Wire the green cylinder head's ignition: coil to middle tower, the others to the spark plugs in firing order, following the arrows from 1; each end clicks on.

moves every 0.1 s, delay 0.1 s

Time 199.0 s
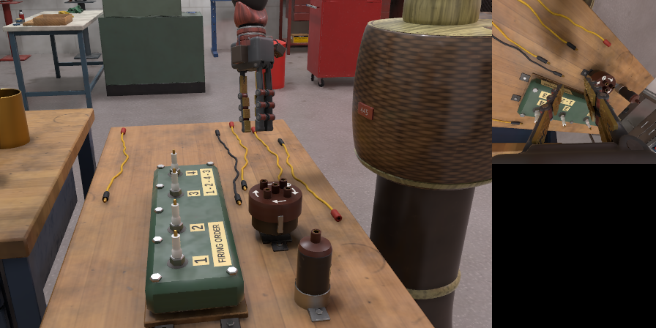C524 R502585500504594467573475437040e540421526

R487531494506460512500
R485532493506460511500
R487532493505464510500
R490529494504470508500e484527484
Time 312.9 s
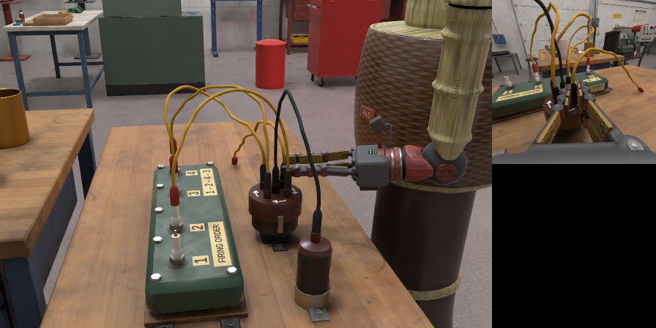C524 R523595464403513519519500598012e590482454

R499497501
R500497501
hold
hold
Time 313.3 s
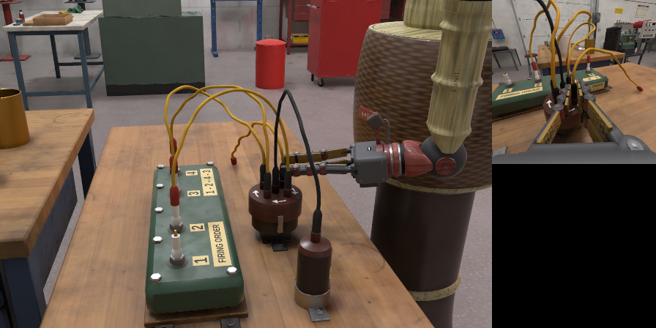C524 R522595464403517519519499598012e590479454

hold
hold
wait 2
R501497501500500501510
R501497501500500501508
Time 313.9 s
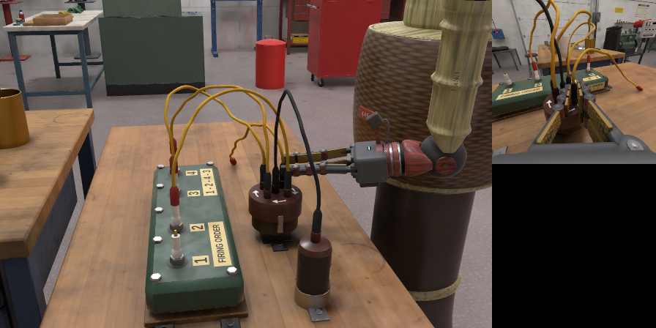C524 R522595464403517518519499598012e590479454

hold
hold
hold
hold
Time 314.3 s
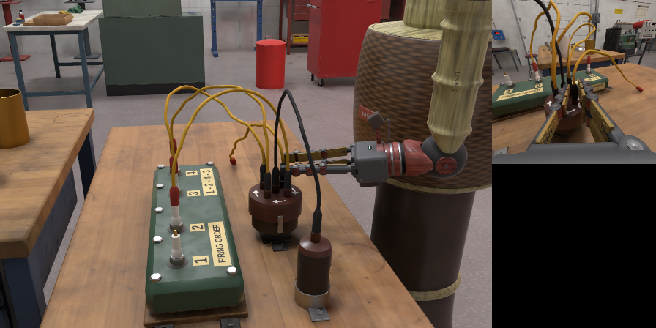C524 R522595464403516518519500598020e590479454

hold
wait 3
R500500503
R499500503
hold
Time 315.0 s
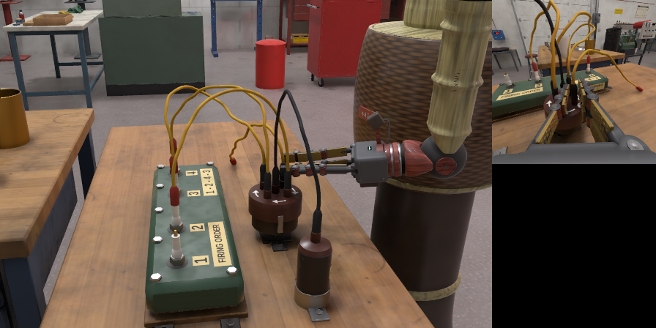C524 R522595464403516518519500598020e590479454

hold
hold
R511496503
R520495507498502499500
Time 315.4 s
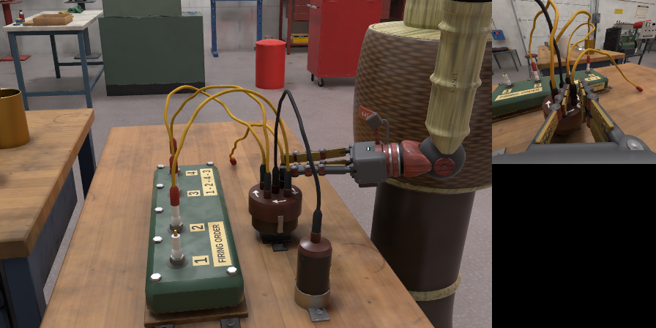C524 R522595465403516518519499598020e590479454

R527499519492510497500
R526505530485519495514
R521510538479527495500
R514513541476532495500
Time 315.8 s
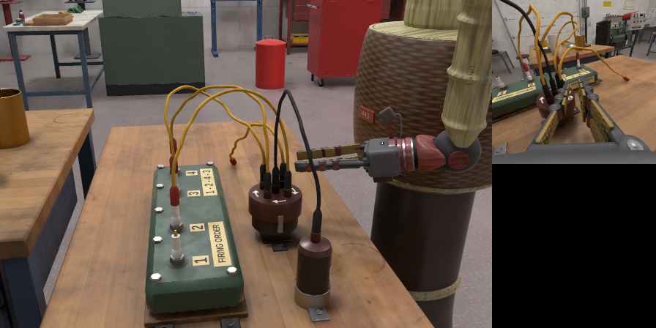C524 R531596471407522528531509595020e596476454

R508514541475535496500
R505513539475536498500
R503512537475536501500
R502511536476536503500
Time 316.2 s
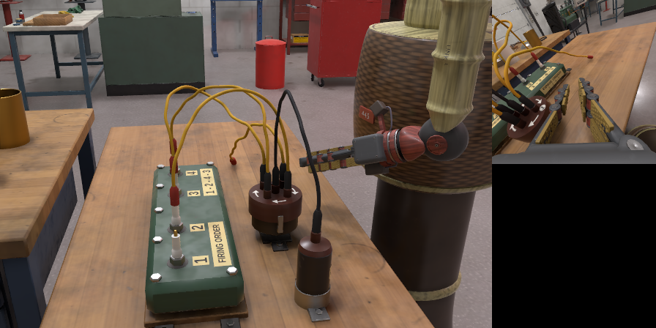C524 R535601487428542556569534563020e588469458

R501510535477536505500
R500509534478537506500
R498508533480537507500
R496507533481537508500
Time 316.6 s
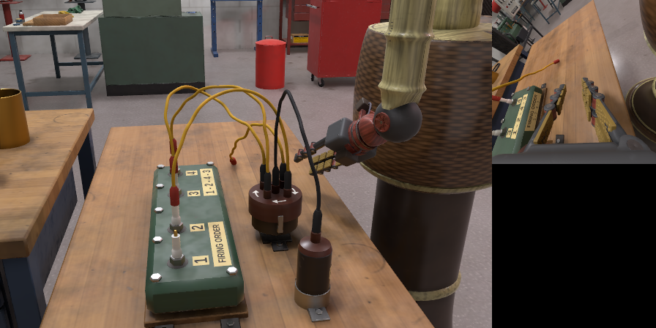C524 R535606501458559568585552508034e573462469

R495506533482537510500
R494504532483537511500
R492501532485537511500
R489498531486538512500
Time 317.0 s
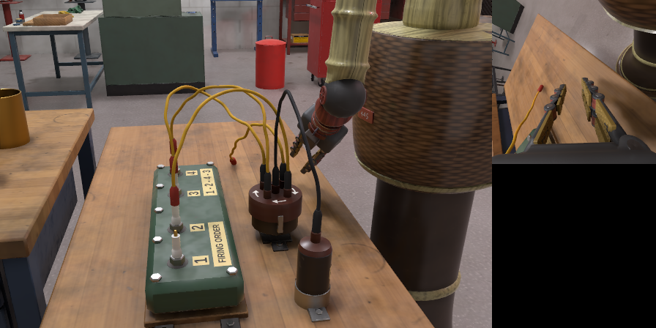C524 R532609514486574566567556451034e560456485

R486495529487538512500
R483492527489538513500
R480488524490538513500
R477485521491538513500
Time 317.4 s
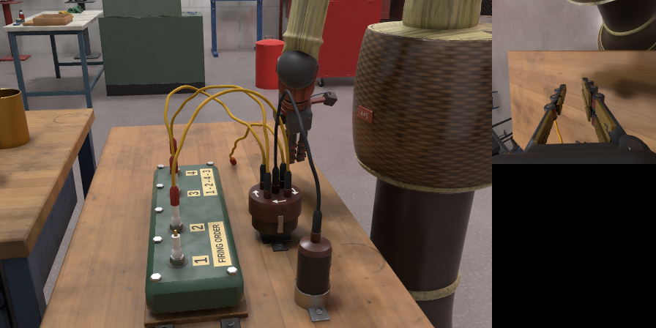C524 R526608526505585552520550416034e552450503

R475483518491539513500
R474484516492539513500
R472485515493539513500
R471487515494539512500
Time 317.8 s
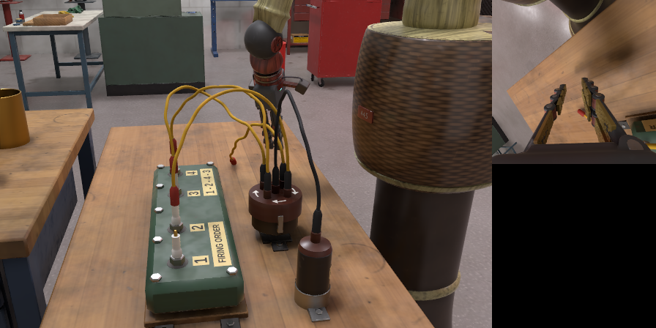C524 R516602534513593534462537415034e549443518

R470490517494540512500
R470495520495540512500
R470503523495540512500
R471509524496539512500
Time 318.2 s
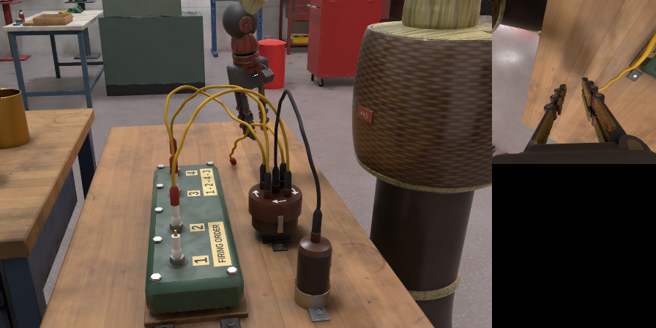C524 R503599541512598518417520448034e547441529

R476516522497535511500
R483520518498529509500
R491520511498521507500
R497516505499514505500
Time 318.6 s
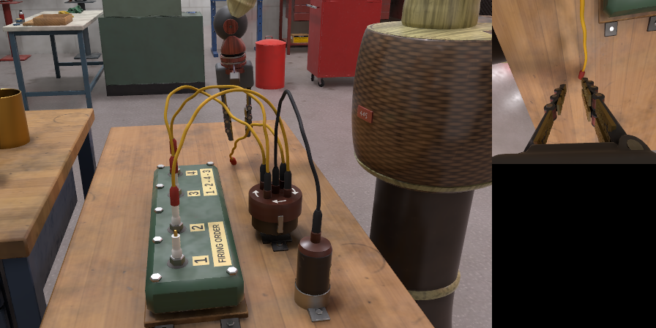C524 R492605551505600508400505495034e543447538

R501509501500507503500
hold
hold
hold
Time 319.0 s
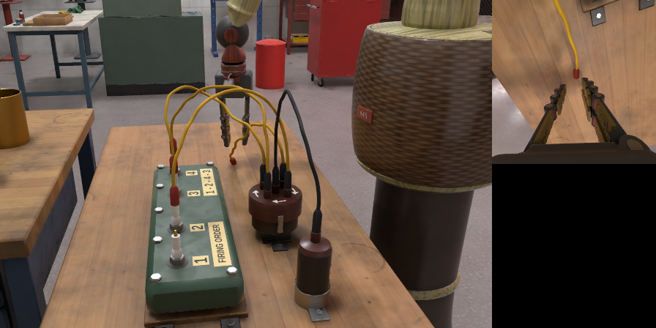C524 R491610552501600506400501509034e542450540

hold
hold
R501499498
hold
hold
